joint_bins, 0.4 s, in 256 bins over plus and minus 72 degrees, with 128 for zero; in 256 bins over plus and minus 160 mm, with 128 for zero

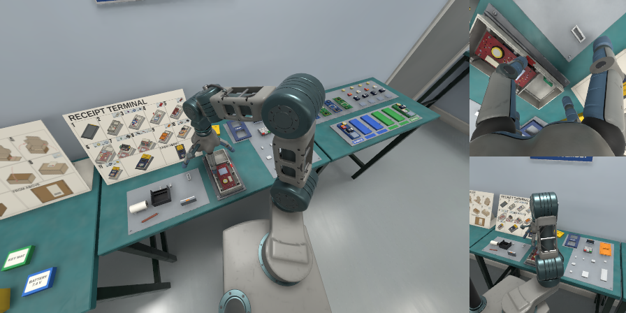R joints 12 -64 10 110 0 60 34, 432 241 64, 0 0 -100, 94 33 0, 105, tips 0 -64 165, 107 0 151, 0 60 166, -107 0 151. Torso joints 476. Base. Camera 13 159 636, 59 -4 -81, -6 -100 0

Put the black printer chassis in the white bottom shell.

128 128 128 128 128 128 128 255 128 121 125 126 128 129 128 133 126 130 128 129 128 128 128 128
